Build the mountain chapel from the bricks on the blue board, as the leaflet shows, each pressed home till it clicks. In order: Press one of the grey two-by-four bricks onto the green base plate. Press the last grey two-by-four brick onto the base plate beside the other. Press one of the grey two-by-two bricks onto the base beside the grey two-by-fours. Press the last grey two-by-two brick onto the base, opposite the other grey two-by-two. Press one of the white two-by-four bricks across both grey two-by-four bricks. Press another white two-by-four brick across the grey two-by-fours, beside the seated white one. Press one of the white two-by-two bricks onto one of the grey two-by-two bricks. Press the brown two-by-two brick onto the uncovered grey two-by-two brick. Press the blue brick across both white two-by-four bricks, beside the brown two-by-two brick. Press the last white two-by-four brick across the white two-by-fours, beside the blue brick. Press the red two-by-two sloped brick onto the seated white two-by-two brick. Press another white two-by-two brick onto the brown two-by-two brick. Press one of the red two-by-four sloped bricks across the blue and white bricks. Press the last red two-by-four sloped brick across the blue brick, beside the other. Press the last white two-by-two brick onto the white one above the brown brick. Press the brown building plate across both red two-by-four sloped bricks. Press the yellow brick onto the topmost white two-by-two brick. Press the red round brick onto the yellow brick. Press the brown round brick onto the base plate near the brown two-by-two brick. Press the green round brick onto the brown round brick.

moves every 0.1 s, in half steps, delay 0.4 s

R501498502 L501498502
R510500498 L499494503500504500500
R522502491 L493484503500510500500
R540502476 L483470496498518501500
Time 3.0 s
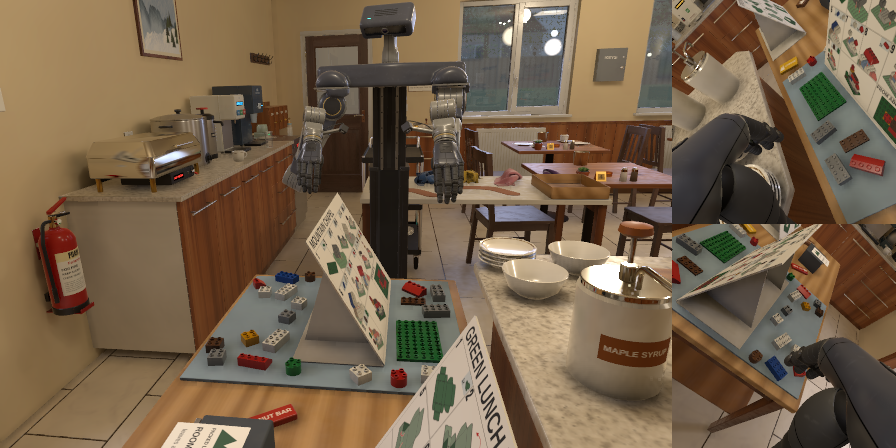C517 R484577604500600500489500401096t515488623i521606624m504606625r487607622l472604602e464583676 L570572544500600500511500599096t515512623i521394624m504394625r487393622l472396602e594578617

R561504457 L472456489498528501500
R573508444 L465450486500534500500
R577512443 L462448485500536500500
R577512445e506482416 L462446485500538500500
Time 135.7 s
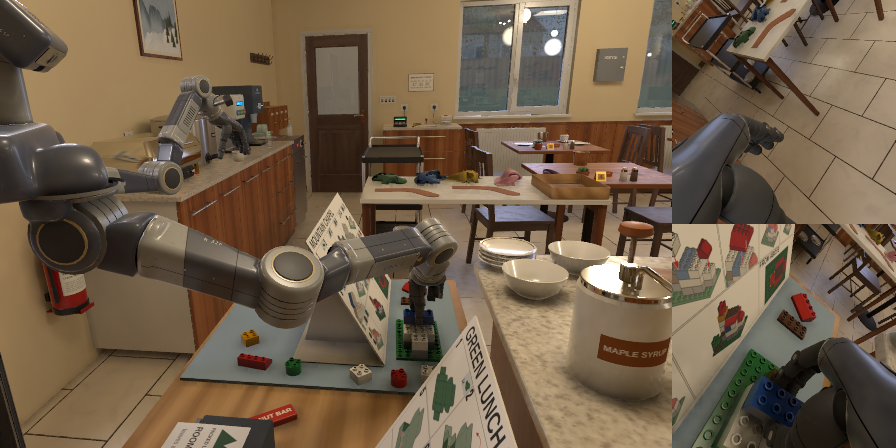C517 R543622470500600500513500599030t514524624i524568625m507568625r490543556l478542551e481571397 L418551618500600500444500417096t515512623i521394624m504394625r487393622l472396602e380558553

R498494499i500501500
R498488499t501503501i500498501m500497501r500497510l501497509
Rt501511501i500490501m500490501
hold
Rt501506498i500498498m499498498l500500501
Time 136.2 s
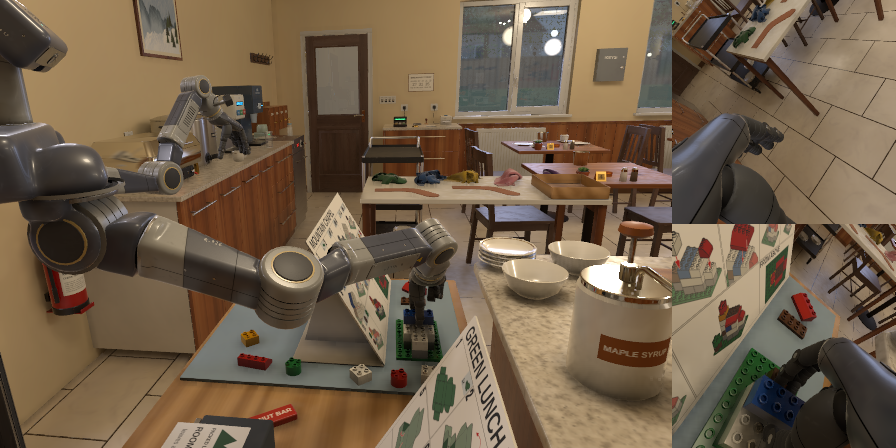C517 R543622469500600500513500599034t514521624i524570625m507571625r490543556l478542551e481571397 L418551617500600500444500417096t515512623i521394624m504394625r487393622l472396602e380558553

Rt502519493i498494496m499494495r500501498l500501498
Rt503530488i498489495m499489493r500500497l501500497
Rt503529489i498487496m499487494r500500497l501501497
Rt503529489i498483495m499484494r500500497
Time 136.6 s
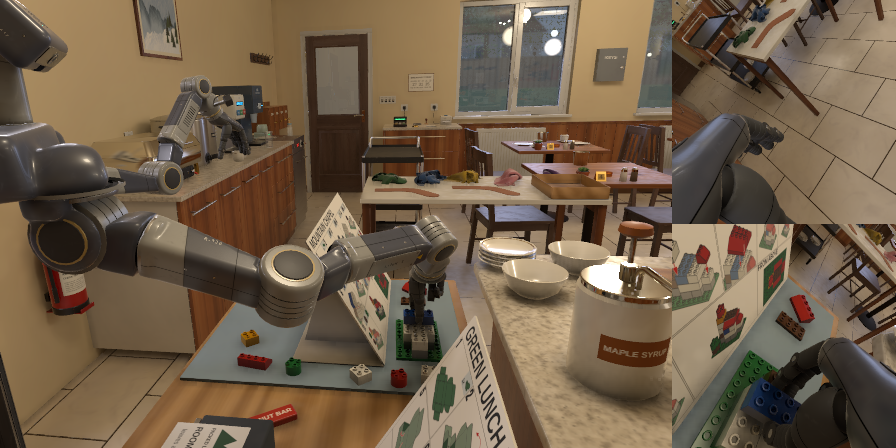C517 R543621470500600500513500599028t514524626i524567627m507567627r490540565l479539559e481570397 L418551617500600500444500417096t515512623i521394624m504394625r487393622l472396602e380558553

Rr500500497l501501498
Rm500484494r500500497l500500498
Rr500500497l500500498
hold
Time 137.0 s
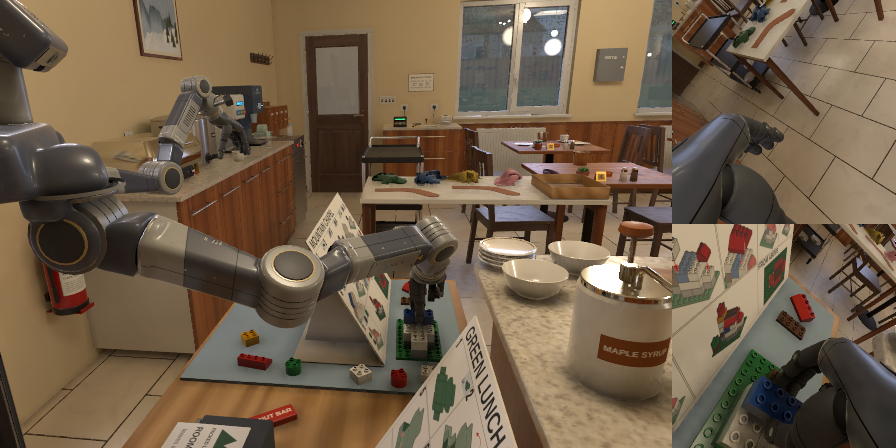C517 R543621469500600500513500599026t515527624i523568625m506568625r490540563l479539557e481570397 L418551617500600500444500417096t515512623i521394624m504394625r487393622l472396602e380558553

Rr500501498l500501498
hold
hold
Ri499484496r499501498l500501499
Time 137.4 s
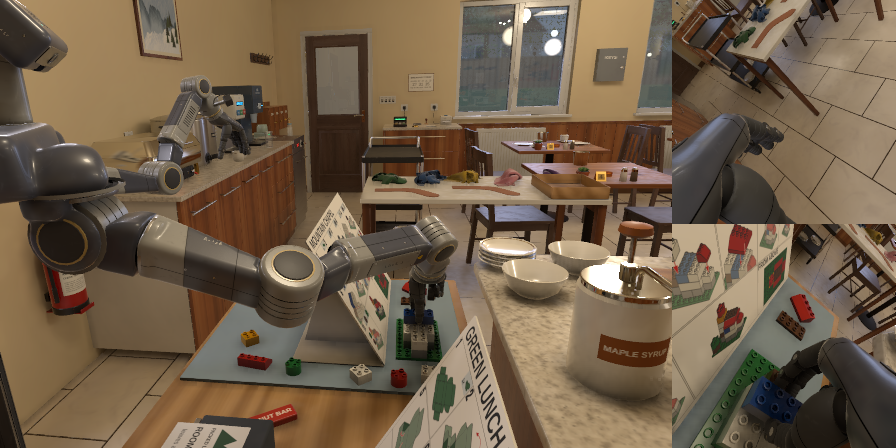C517 R543621469500600500513500599026t515527624i523568625m506568625r490540559l479540554e481570397 L418551617500600500444500417096t515512623i521394624m504394625r487393622l472396602e380558553

R499498497
R499500497
R498500499t502530489r500502499l500500499
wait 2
R496500499
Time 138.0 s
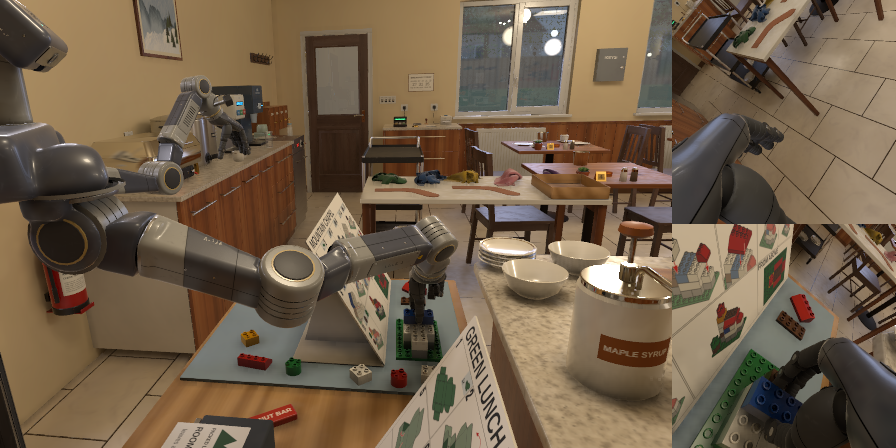C517 R543621469500600500513500599026t515527624i524568625m507568625r490542556l478541552e481570397 L418551617500600500444500417096t515512623i521394624m504394625r487393622l472396602e380558553

hold
R496502499
R496512499
R496522499
R496532499
R496540499
R499540497t504530488
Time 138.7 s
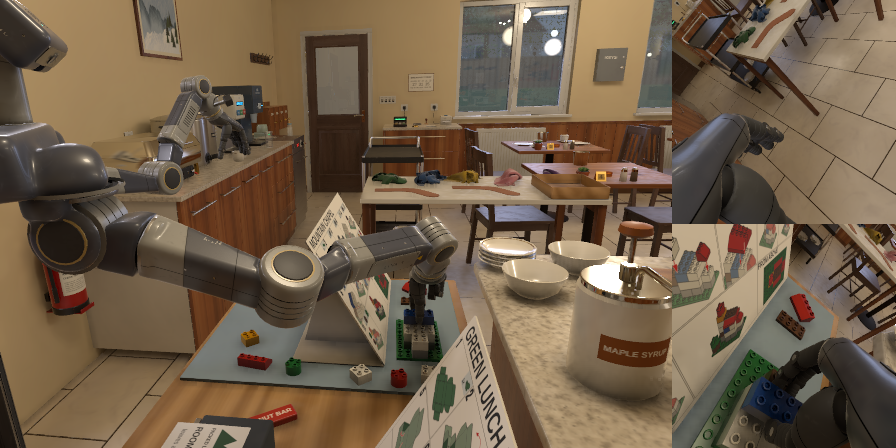C517 R543622469500600500513500599026t514527624i524567625m507568625r490543556l478541551e481570397 L418551617500600500444500417096t515512623i521394624m504394625r487393622l472396602e380558552

hold
hold
R497536497
Re498506499
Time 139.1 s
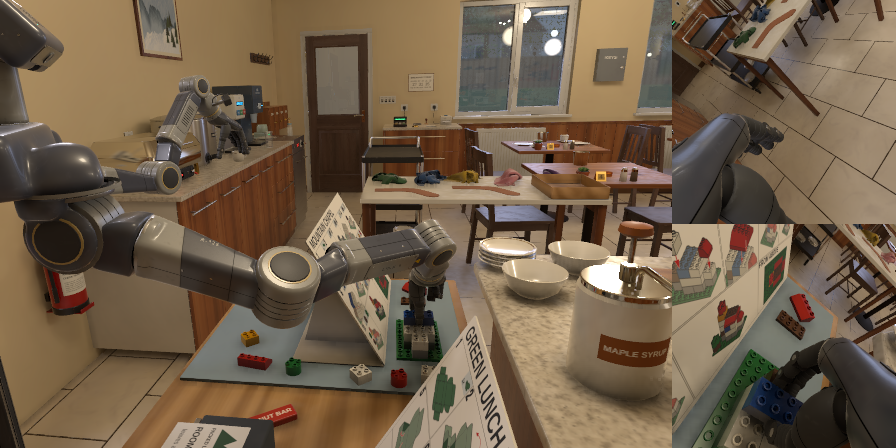C517 R543623469501600501513498599025t514526624i524567625m507567624r490543556l478541551e481571398 L417551617500600500444500417096t515512623i521394624m504394625r487393622l472396602e380558552

R498536495
hold
R498534495
R498520495
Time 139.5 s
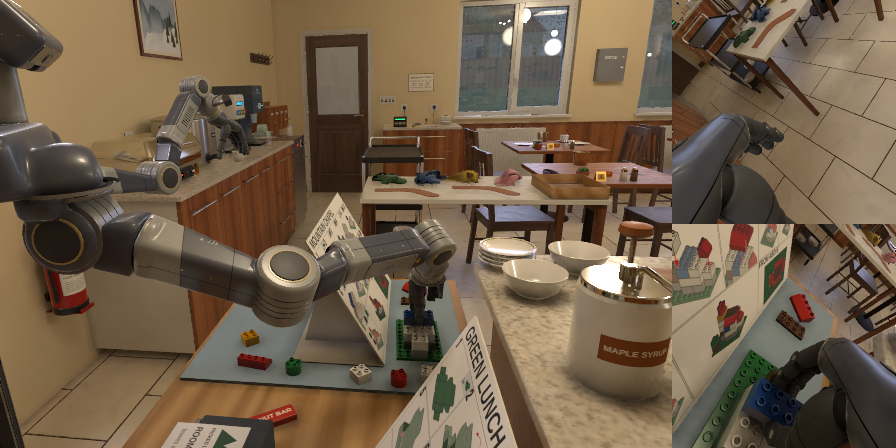C517 R543623470501600501513499599026t514525624i524565625m506566624r490543556l478541551e481571398 L417551617500600500444500417096t515512623i521394624m504394625r487393622l472396602e380558552

R498508495t503525493i498490497m499490497
R497502497t501508498i499496499m500496499
R497500497t500499500i500501500m500501500
Rt500498500i500502500m500502500
Rt500497500i500503500m500503500
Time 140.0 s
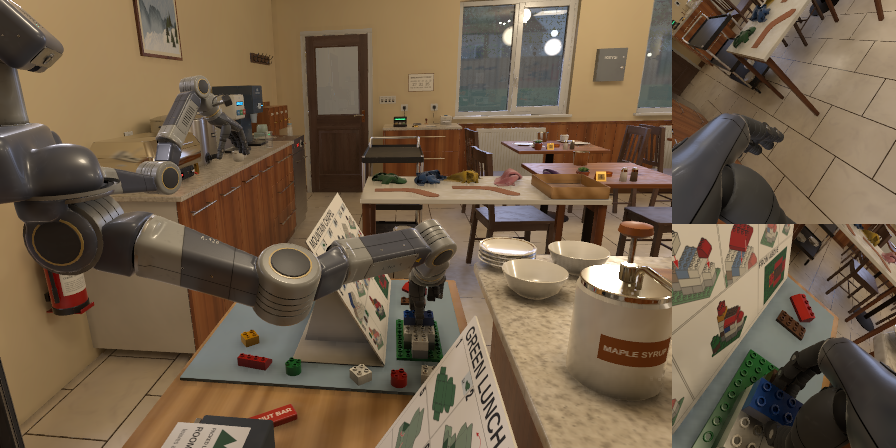C517 R543623470500600501513499599026t514525623i524566625m506566624r490543556l478541551e481570398 L417551617500600500444500417096t515512623i521394624m504394625r487393622l472396602e380558552

Rt500497500i500504500m500504500
Rt500494500i500509500m500507500r500499502l500499501
Ri500510501m500507501r500498506l501498505
Rt501497501i500510501r500498504l501499504
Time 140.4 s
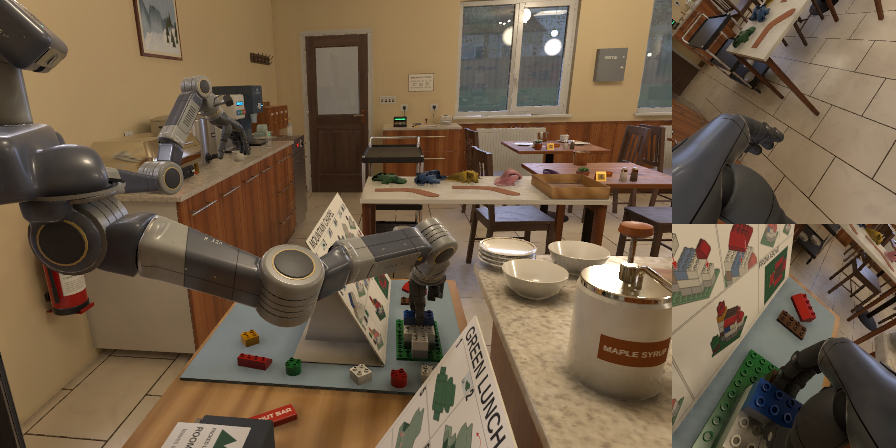C517 R543622470500600500513500599030t514523624i524568625m506568624r490543556l478541551e481570397 L418551618500600500444500417096t515512623i521394624m504394625r487393622l472396602e380558553

Ri500505501r500498507l501499503
R498496499i500499500m500503501l500500502
R498474499r500499505
R498452499r500500502l500500502
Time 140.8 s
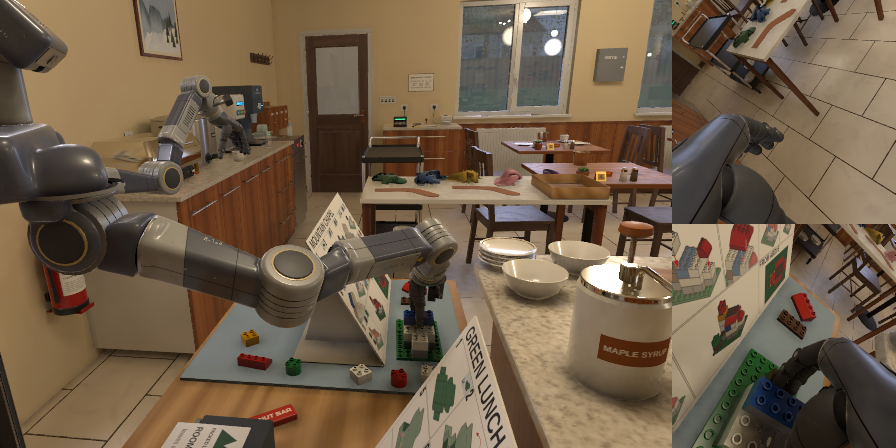C517 R543623469500600500513500599043t514517624i524577625m506574625r490542559l478540554e481570397 L418551617500600500444500417096t515512623i521394624m504394625r487393622l472396602e380558553

R497462497i500499500r500500501
Rm500499500l500500502
hold
Rt500505500i500495500m500495500l501500502
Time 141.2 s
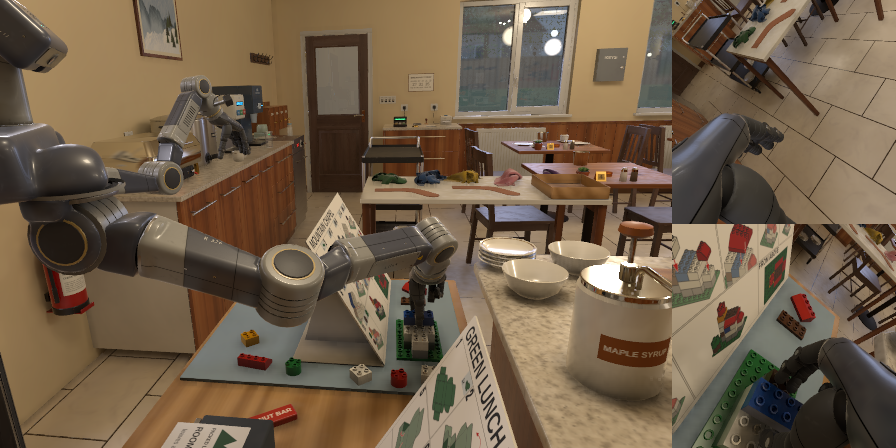C517 R543620469500600500513500599046t515517625i524578626m506577625r490540565l478540556e481569397 L418551617500600500444500417096t515512623i521394624m504394625r487393622l472396602e380558553

Rt500513500i500487500m500488500
R498498499i500487500m500488500
Rt500511500m500489500
Rt500508498i499495499m500496499
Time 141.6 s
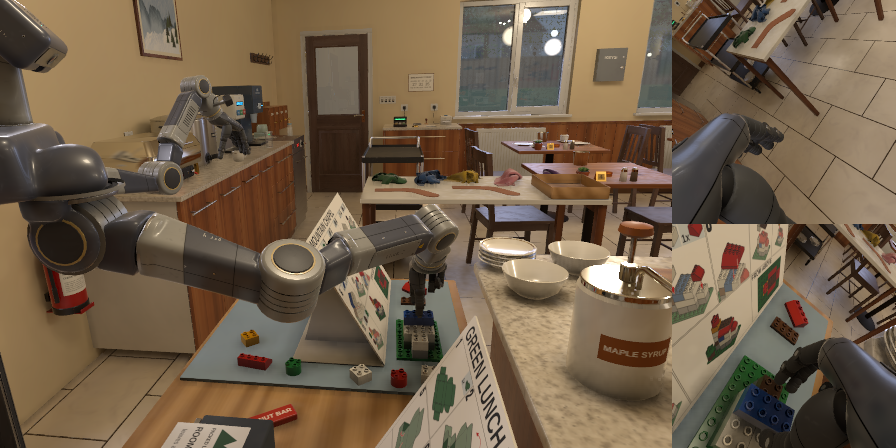C517 R543616469500600500513500599045t515517625i524577626m506576625r490540566l478540558e482568396 L418551617500600500444500417096t515512623i521394624m504394625r487393622l472396602e380558553

Rt500502500i500497500m500497500
Rt500506498i499495499m500496498
Rt501515495i499491497m499491497r500500498l500500498
Rt500503499i500498499m500498499r500501500l500499500
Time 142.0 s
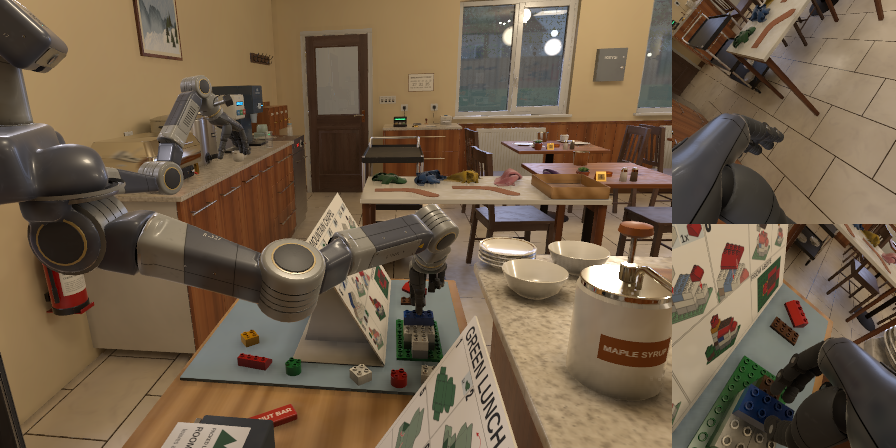C517 R543616469500600500513500599018t515530625i524564626m506563626r490540566l479539559e482568396 L418551617500600500444500417096t515512623i521394624m504394625r487393622l472396602e380558553

R498506499t500495502i501503501m500503502r500500501l500500501
R498514499l500500501
R498520499m500503501
R497524497
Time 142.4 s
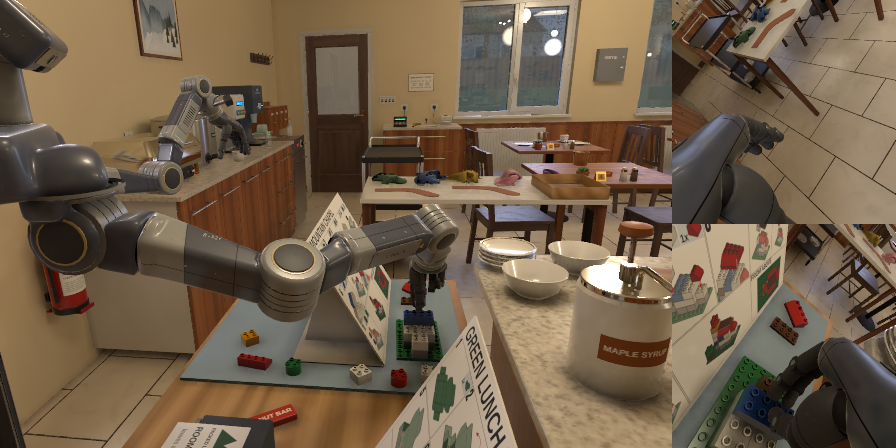C517 R543616469500600500513500599000t516541621i523556624m506556623r490540565l479539558e482568396 L418551617500600500444500417096t515512623i521394624m504394625r487393622l472396602e380558553

R498532495
R498538493m500504503
R498538493
R498536493m501505504
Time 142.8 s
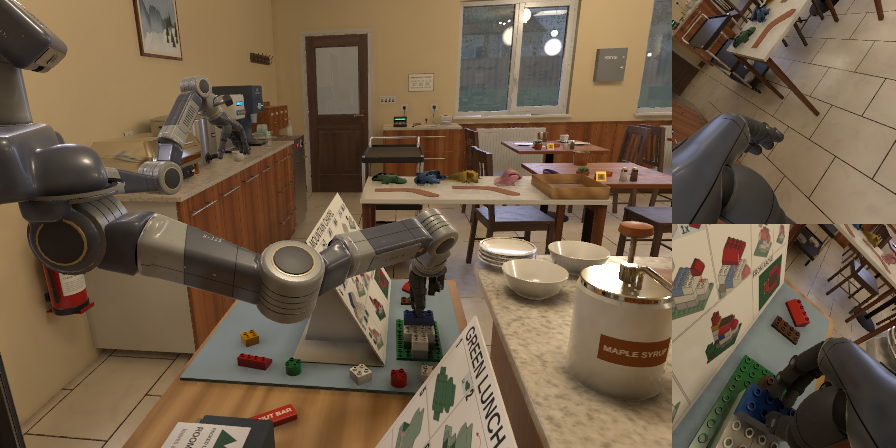C517 R543618470500600501513499599011t515533624i524561625m506558623r490540566l479539560e481569397 L418551617500600500444500417096t515512623i521394624m504394625r487393622l472396602e380558553

R498522493m501506505
R498504493t499500500
R497488492t499500500m501507506e504488495
R496474494m501508505e506480496
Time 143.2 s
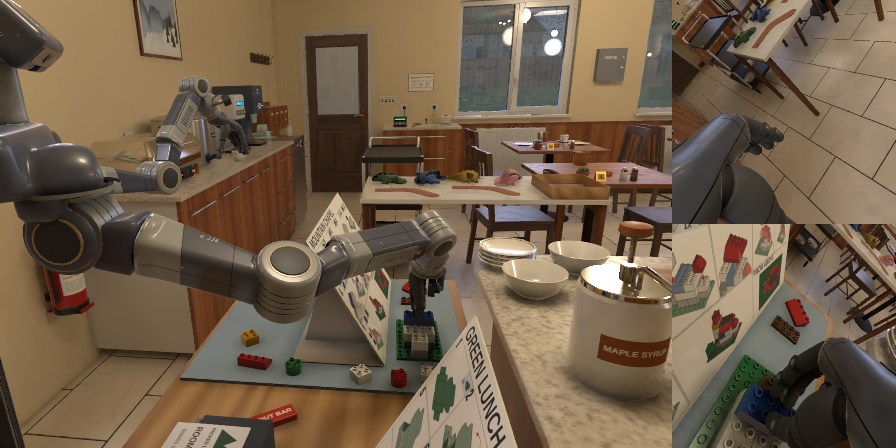C517 R543618470501600501513499599012t515533624i524561625m506558622r490540566l479539559e481569398 L417551617500600500444500417096t515512623i521394624m504394625r487393622l472396602e380558552

R495476496
Rm500498498
Rm499496497
hold
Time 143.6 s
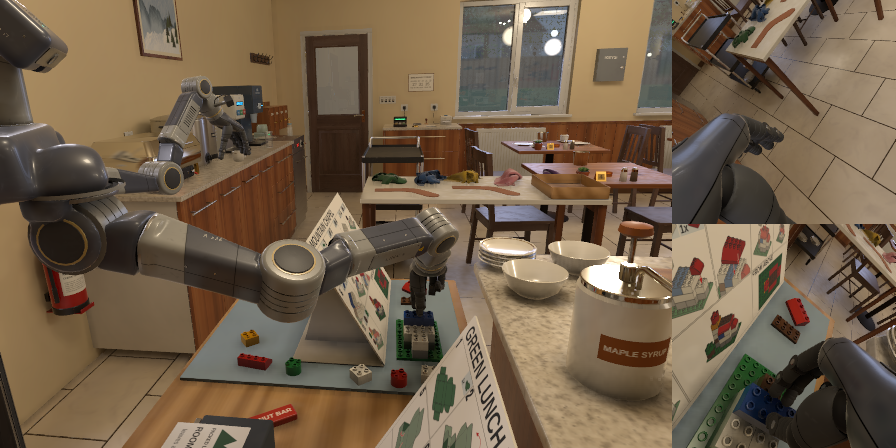C517 R543617469500600500513500599014t515533624i524561625m507563627r490540566l479539559e482568397 L419551618500600500444500417096t515512623i521394624m504394625r487393622l472396602e380558552

hold
hold
R498490499500506500500t500492500i500508500m500508500
R499480497500512500500t500483500i500517500m500516500
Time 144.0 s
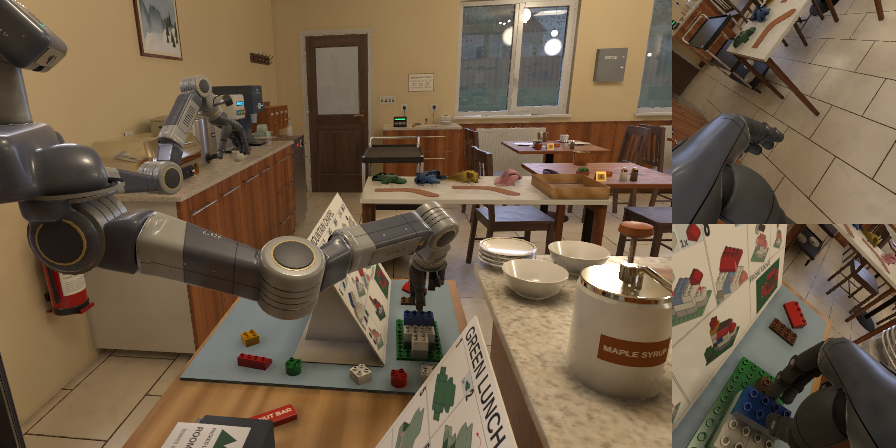C517 R543615469500600500513500599014t515533624i524561625m507562626r490540566l479539559e482566396 L418551617500600500444500417096t515512623i521394624m504394625r487393622l472396602e380558553

R498472493500520500500t501476500i499520500m500522500
R499472487500530500500t500475500i500525500m500525500
R500480478500534500500m500517500
R499492470500536500500
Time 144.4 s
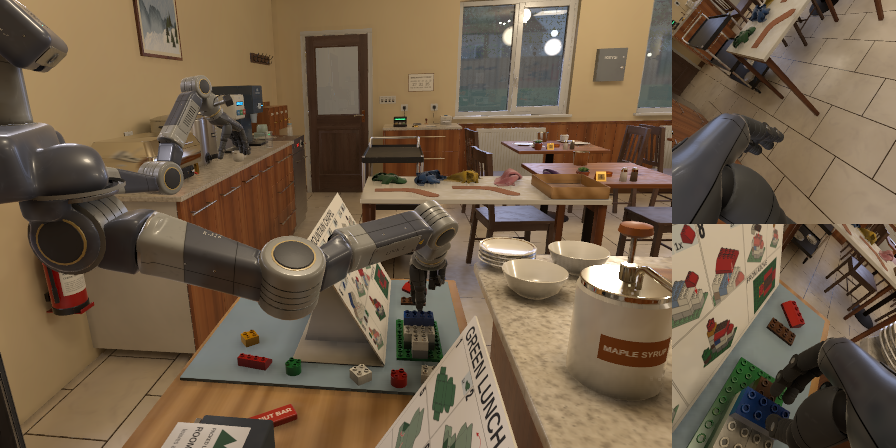C517 R543613469500600500516500599021t514529625i524565625m506565625r490540566l479539559e482566395 L418551617500600500444500417096t515512623i521394624m504394625r487393622l472396602e380558553

R500500466500536500500
R500506466500536500500e491498462
R500510466500536500500
R500510466500536500500
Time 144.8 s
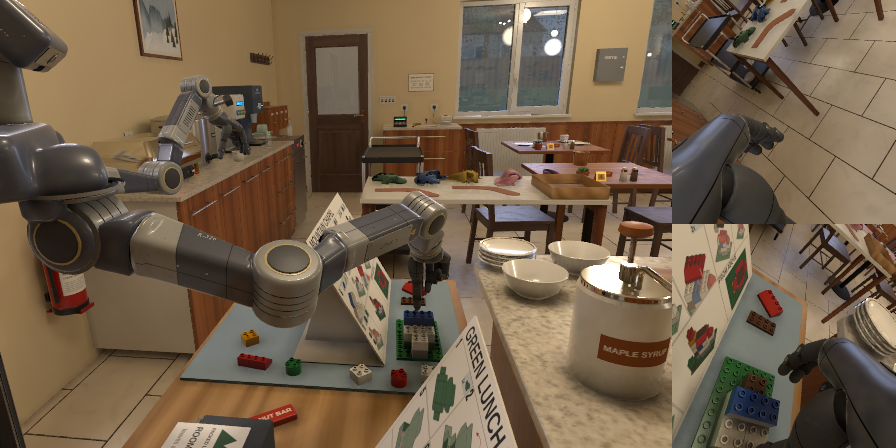C517 R543609465500600500541500591076t515502625i524592626m506592626r490540566l479539559e481566385 L418551617500600500444500417096t515512623i521394624m504394625r487393622l472396602e380558553

R502510468500536500500
R502510468500536500500
R500512466500536500500
R500512466500536500500e494496483
